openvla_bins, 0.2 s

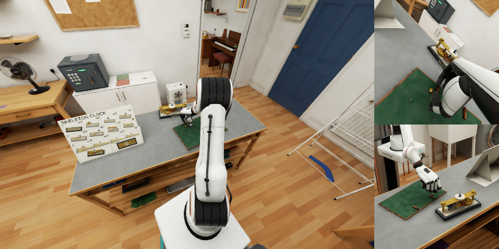R -8 -4 1039, 1 70 72, -62 -56 55, 11, tips 24 44 155, 25 90 157, 9 62 105, -14 57 94, -30 56 84. Camera 783, 0 -70 -72

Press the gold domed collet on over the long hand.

127 131 131 128 128 128 20 128 128 128 128 128 128 128 128 128 128 128 128 128 128 128
